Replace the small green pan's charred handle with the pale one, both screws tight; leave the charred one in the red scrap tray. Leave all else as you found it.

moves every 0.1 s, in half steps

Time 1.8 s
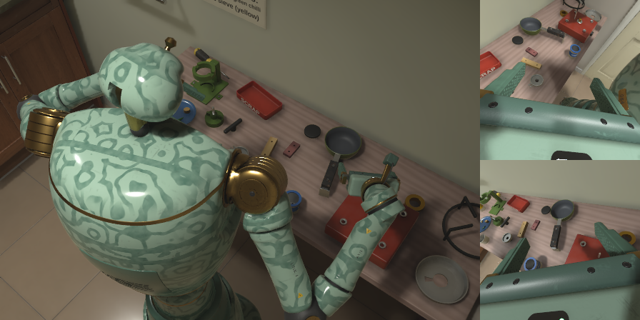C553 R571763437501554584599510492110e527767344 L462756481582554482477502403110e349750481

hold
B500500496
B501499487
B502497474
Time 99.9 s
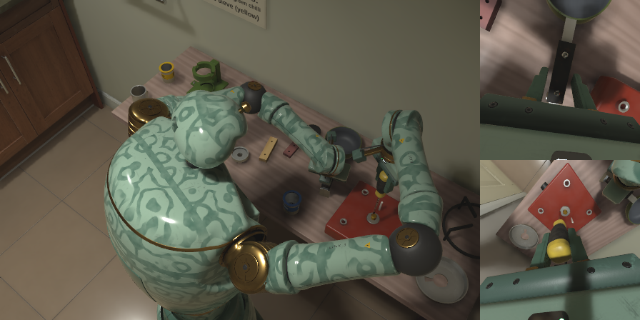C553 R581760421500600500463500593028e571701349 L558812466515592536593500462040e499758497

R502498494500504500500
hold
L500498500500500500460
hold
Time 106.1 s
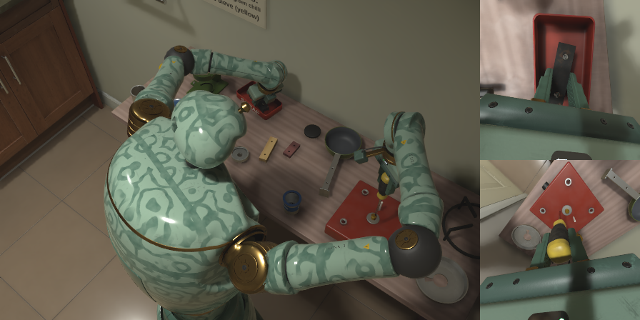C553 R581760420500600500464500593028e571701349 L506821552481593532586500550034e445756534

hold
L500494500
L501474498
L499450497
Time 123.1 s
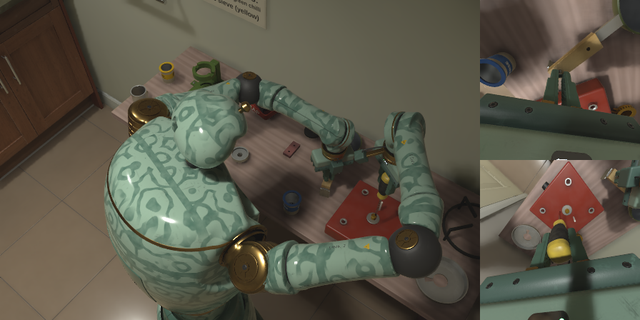C553 R581760421500600500464500593028e571701349 L555806459500600500597500524007e497754502

hold
L498506499
L500512500
L500514500
L498512499500500500510
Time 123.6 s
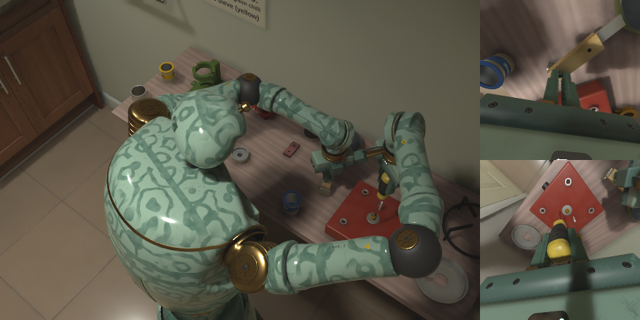C553 R581760421500600500464500593028e571701349 L555808459500600500597500524007e497755502

L498506499500500500509
hold
hold
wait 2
L497478503
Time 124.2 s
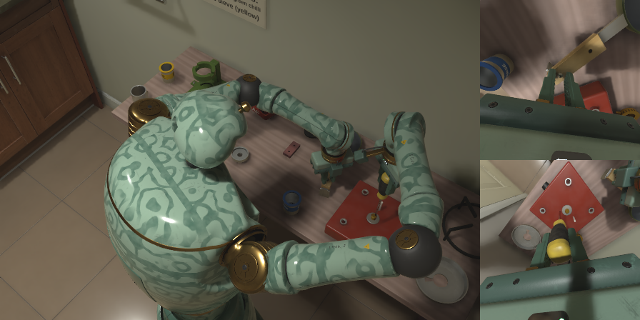C553 R581760421500600500464500593028e571701349 L555809459500600500597500524016e497756502

L493462512
L477468543
L458486574500500500503
L449496594
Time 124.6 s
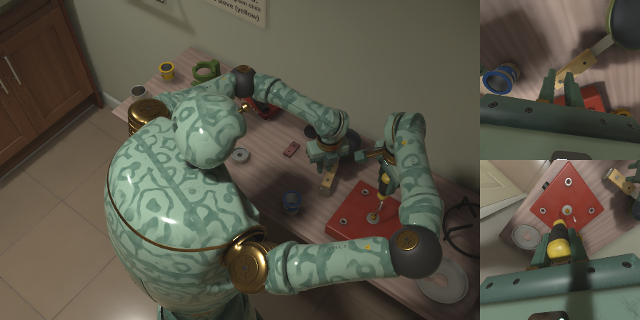C553 R581760420500600500464500593028e571701349 L551803467501600500597499524018e492752509

L447498598
L446498595499500502500e428508560
L446498595
L447500598
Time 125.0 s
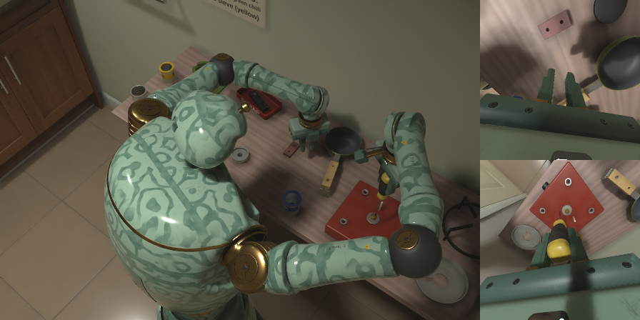C553 R581760420500600500464500593028e571701349 L540803487501600500597499524019e476753523

L447500598
L447498598
L446498595
L448498596
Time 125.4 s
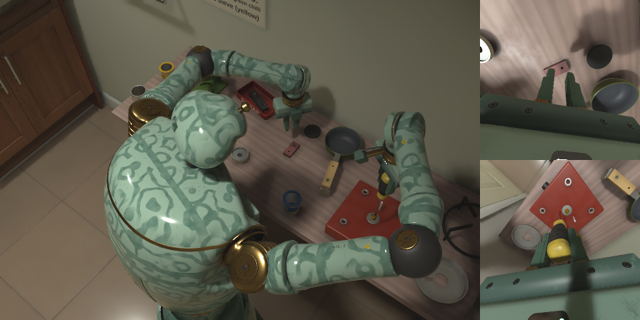C553 R581760421500600500464500593028e571701349 L529803508501600500597499524019e460753531

L448500596
L447500598
L446500595
L447498598
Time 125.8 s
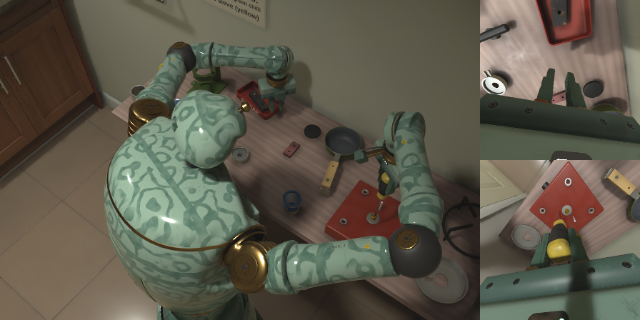C553 R581760421500600500464500593028e571701349 L518803529501600500597499524019e445752534

L448498596499500502500
L448498596
L449502594
L453520583
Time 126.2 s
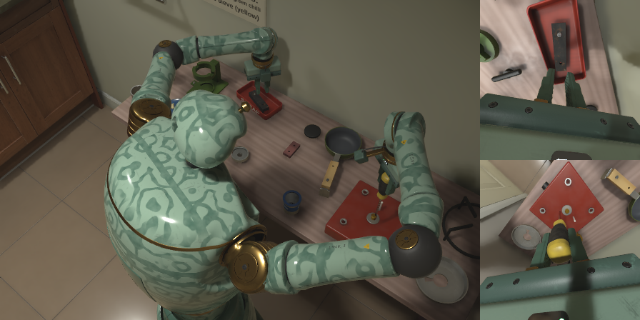C553 R581760421500600500464500593028e571701349 L507803549500600499597500524019e436752535

L461538568
L477546538
L492544514
L500528500
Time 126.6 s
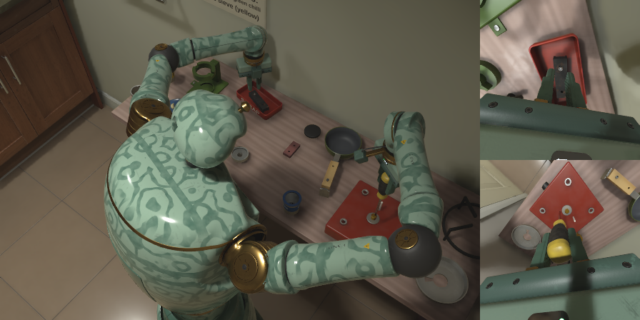C553 R581760421500600500464500593028e571701349 L502812558500600499597500524019e433755535

hold
hold
hold
L500510500500500500497
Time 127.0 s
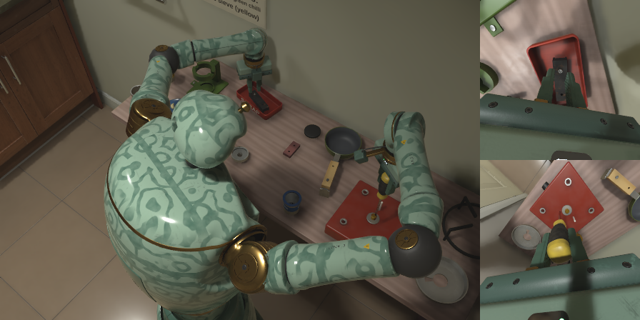C553 R581760421500600500464500593028e571701349 L502813558500600500597500524019e433756535

L501522498
L501526498
L498520499
L498510499
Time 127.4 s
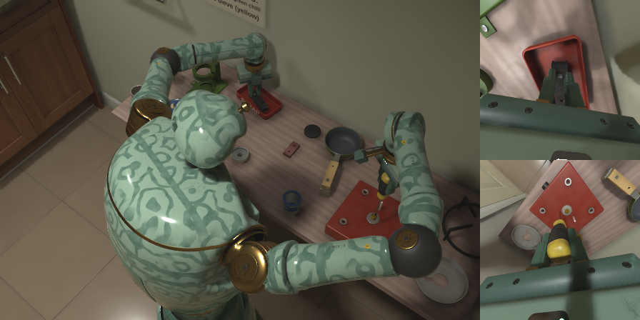C553 R581760421500600500464500593028e571701349 L502818558500600499597500524016e434758534

hold
hold
L500500500500500500484
hold
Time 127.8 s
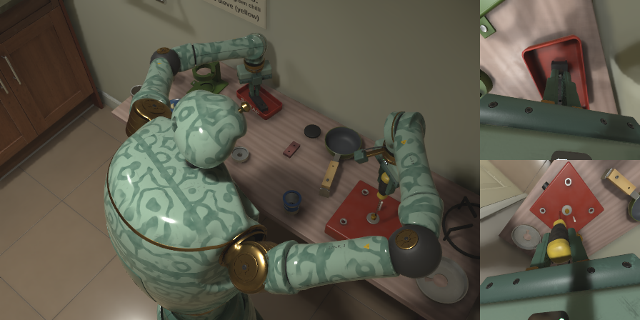C553 R581760421500600500464500593028e571701349 L502818558500600499597500524007e434758534

L498498499
hold
hold
L501490498
L501482498
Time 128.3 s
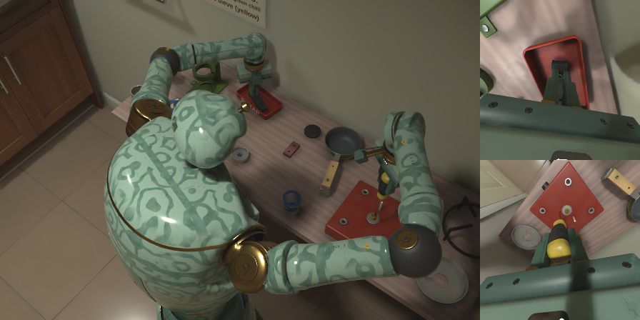C553 R581760421500600500464500593028e571701349 L502817558500600499597500524007e434757534

L500474500
L500472500
L498470499
L498468499
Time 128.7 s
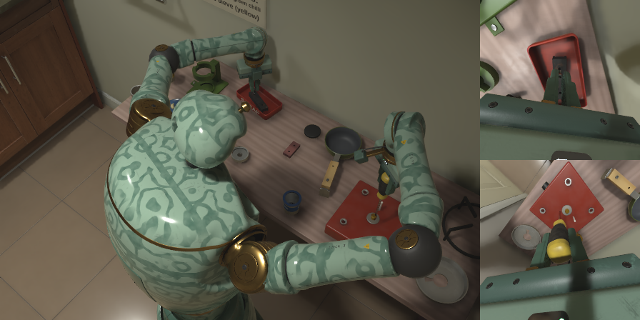C553 R581760421500600500464500593028e571701349 L502811558500600500597500524007e433755535

L500478500
L500492500
hold
hold
L498478499
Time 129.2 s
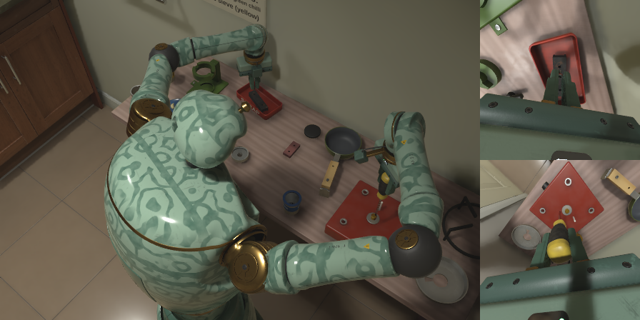C553 R581760421500600500464500593028e571701349 L502809558500600499597500524007e433754535

L502456494
L520448471500502500500
L539454444500506500500
L554472422500508500500
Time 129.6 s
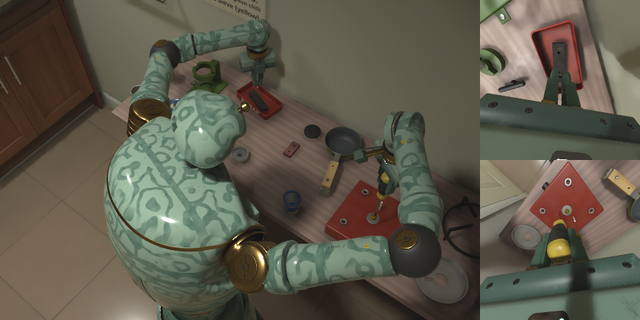C553 R581760421500600500464500593028e571701349 L506800553500600500598500522007e436751536

L560490412500510500500
L561500408500510500500
L561500410500510500500
L561498410500510500500
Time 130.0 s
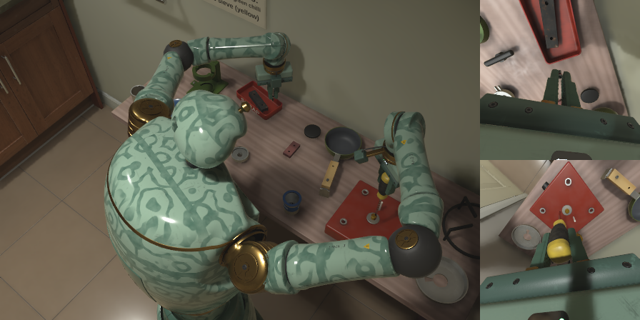C553 R581760421500600500464500593028e571701349 L519799534500600500599500515007e447751534

L561498408498510499500
L561500408498510499500
L561498408501510498500
L561498408501510498500
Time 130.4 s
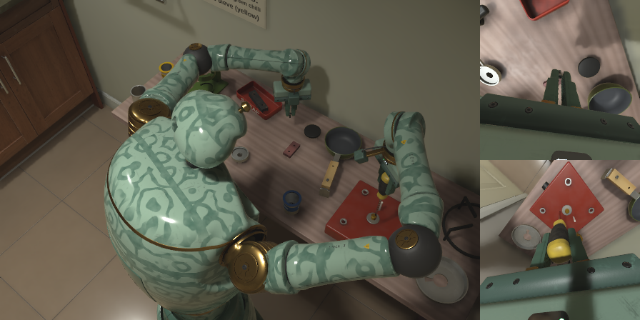C553 R581760421500600500464500593028e571701349 L532799515500600500600500508007e461752530

L561498408500510500500
L561500410500510500500
L561500410499510497500
L561498410499510497500
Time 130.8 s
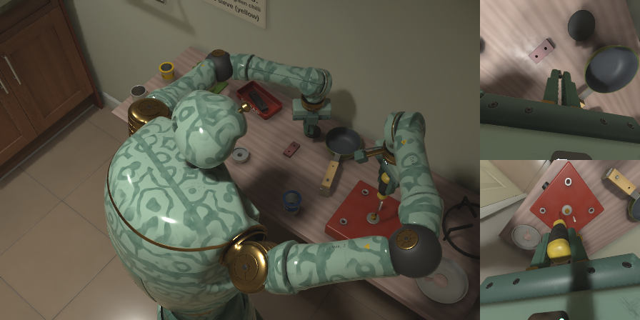C553 R581760421500600500464500593028e571701349 L545799496500600500600500501007e478751522

L561498410501510498500e572504440
L559498409500510500500e571506433
L555502414500510500500
L541510439501508498500
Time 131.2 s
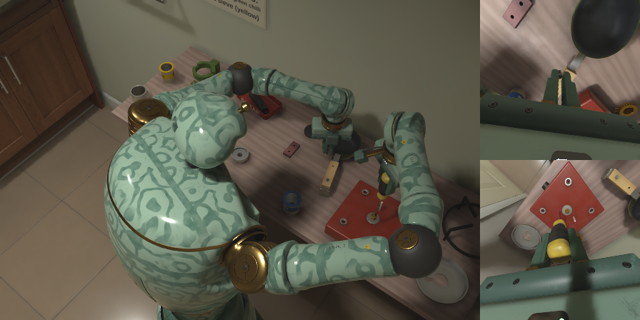C553 R581760420500600500464500593028e571701349 L557799477499600500600501493007e493752508

L523518464
L508514486499502497500
hold
L499500502
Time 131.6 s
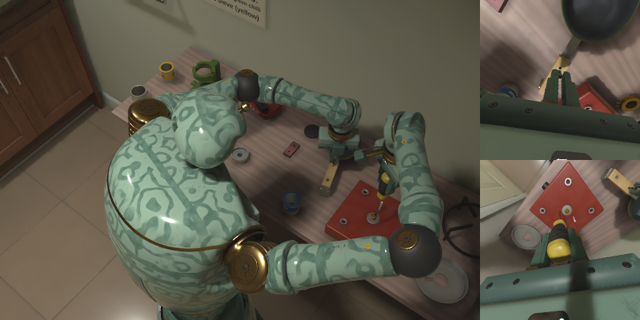C553 R581760421500600500464500593028e571701349 L561802472500600500600500491007e496754504

hold
L498500499
L498504499
L500508500
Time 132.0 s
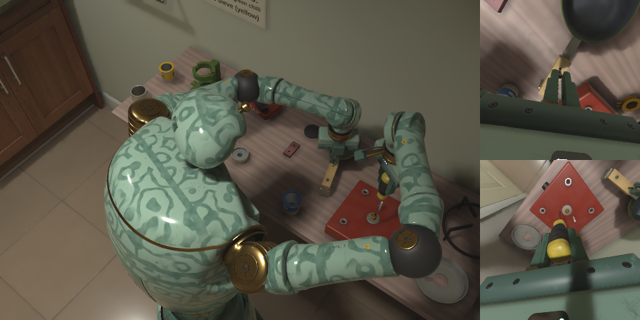C553 R581760421500600500464500593028e571701349 L560803472500600500600500491007e496754504

L500508500
L500508500
L500506500
L498506499
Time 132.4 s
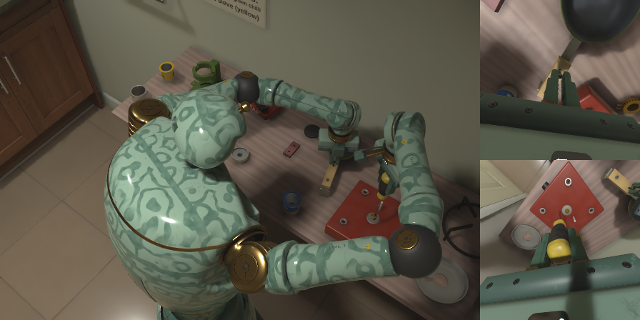C553 R581760421500600500464500593028e571701349 L561804472500600500600500491007e495755504

L498508499
L498508499
hold
L500502500
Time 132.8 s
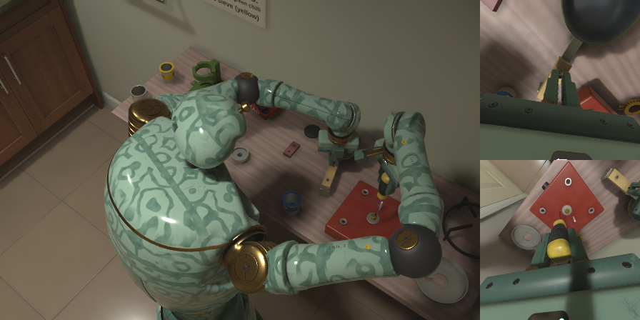C553 R581760421500600500464500593028e571701349 L561806472500600500600500491007e495756504

hold
hold
L498504499
L498510499
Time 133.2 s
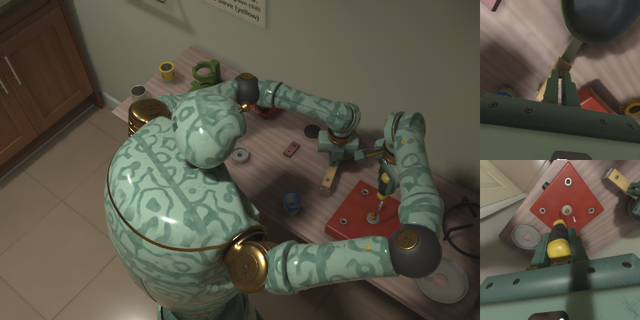C553 R581760421500600500464500593028e571701349 L561807472500600500600500491007e495756503

L498512499
L498510499500500500510
L498506499500500500509
hold
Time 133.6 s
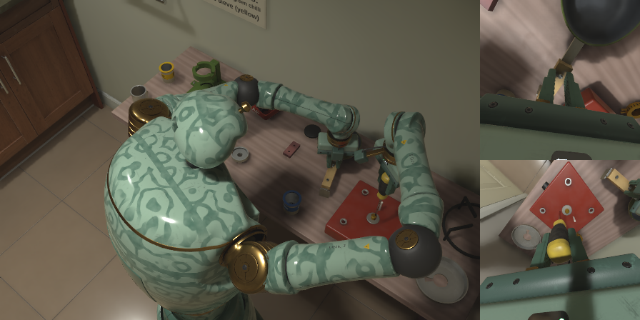C553 R581760421500600500464500593028e571701349 L561809472500600500600500491016e495758503

hold
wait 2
L500482500
L499466497504502500513
L495470492515506495500
